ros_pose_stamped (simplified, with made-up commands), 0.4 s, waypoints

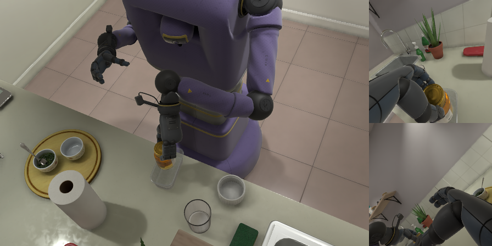R 424 -98 225, 24 97 9, 96 -25 14, 83, tips 17 -11 104, 26 92 107, 7 92 107. L 563 171 150, 24 -20 -95, -64 -77 0, 43, tips 17 -9 106, 26 -67 106, 7 -67 106. Camera 932 566 1028, -45 -36 -82, -51 86 -10
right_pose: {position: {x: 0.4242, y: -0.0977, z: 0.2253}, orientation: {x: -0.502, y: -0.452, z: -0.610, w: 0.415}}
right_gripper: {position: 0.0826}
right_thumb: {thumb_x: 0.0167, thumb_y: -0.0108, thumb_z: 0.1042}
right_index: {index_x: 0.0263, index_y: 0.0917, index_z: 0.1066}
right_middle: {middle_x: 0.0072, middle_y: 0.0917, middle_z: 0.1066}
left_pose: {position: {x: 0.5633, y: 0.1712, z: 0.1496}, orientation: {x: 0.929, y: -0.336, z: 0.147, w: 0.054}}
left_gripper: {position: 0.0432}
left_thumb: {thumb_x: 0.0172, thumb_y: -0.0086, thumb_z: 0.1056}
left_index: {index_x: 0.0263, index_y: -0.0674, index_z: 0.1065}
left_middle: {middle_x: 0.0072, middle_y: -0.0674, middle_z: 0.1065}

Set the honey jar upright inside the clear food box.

right_pose: {position: {x: 0.4243, y: -0.0972, z: 0.2254}, orientation: {x: -0.501, y: -0.452, z: -0.610, w: 0.415}}
left_pose: {position: {x: 0.5631, y: 0.1731, z: 0.1362}, orientation: {x: 0.929, y: -0.335, z: 0.147, w: 0.054}}
left_gripper: {position: 0.0296}
left_thumb: {thumb_x: 0.0210, thumb_y: -0.0338, thumb_z: 0.1014}
left_index: {index_x: 0.0263, index_y: -0.0501, index_z: 0.1015}
left_middle: {middle_x: 0.0072, middle_y: -0.0571, middle_z: 0.1045}
